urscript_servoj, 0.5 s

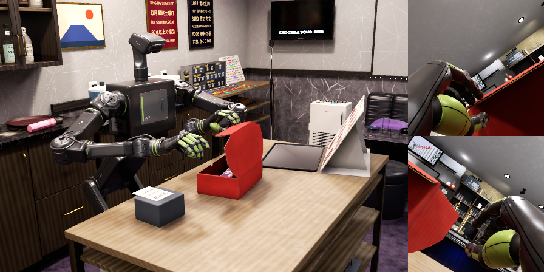R joints 43 62 -49 107 -30 -20 99, 613 -257 178, 83 25 -50, 48 15 86, 10, tips 15 42 124, 20 82 125, 4 51 125, -13 51 121, -28 53 109. L joints 73 19 -96 115 -38 -103 88, 535 19 209, 95 11 -30, -30 -3 -95, 19, tips 15 -34 124, 21 -68 125, 4 -68 126, -13 -66 122, -28 -62 109. Torso joints 347. Base. Camera 1537 -1261 592, -65 72 -25, 75 67 -3
servoj([0.7500, 1.0899, -0.8563, 1.8708, -0.5293, -0.3466, 1.7237]) # right
rq_move(229) # right
set_thumb([0.015, 0.042, 0.124]) # right
set_index([0.020, 0.082, 0.125]) # right
set_middle([0.004, 0.051, 0.125]) # right
set_ring([-0.013, 0.051, 0.121]) # right
set_little([-0.028, 0.053, 0.109]) # right
servoj([1.2750, 0.3349, -1.6702, 2.0000, -0.6693, -1.8042, 1.5439]) # left
rq_move(204) # left
set_thumb([0.015, -0.034, 0.124]) # left
set_index([0.021, -0.068, 0.125]) # left
set_middle([0.004, -0.068, 0.126]) # left
set_ring([-0.013, -0.066, 0.122]) # left
set_little([-0.028, -0.062, 0.109]) # left
set_torso([0.347])
set_base([0.000, 0.000, 0.0000])

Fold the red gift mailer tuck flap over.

servoj([0.8523, 0.9529, -0.8748, 1.6292, -0.5512, -0.1622, 1.7125]) # right
rq_move(240) # right
set_thumb([0.015, 0.041, 0.124]) # right
set_index([0.021, 0.072, 0.125]) # right
set_middle([0.004, 0.050, 0.125]) # right
servoj([1.1800, 0.6761, -1.5709, 2.2401, -0.5585, -1.7319, 1.5323]) # left
rq_move(223) # left
set_thumb([0.015, -0.041, 0.124]) # left
set_index([0.021, -0.069, 0.125]) # left
set_middle([0.004, -0.065, 0.126]) # left
set_little([-0.028, -0.053, 0.109]) # left
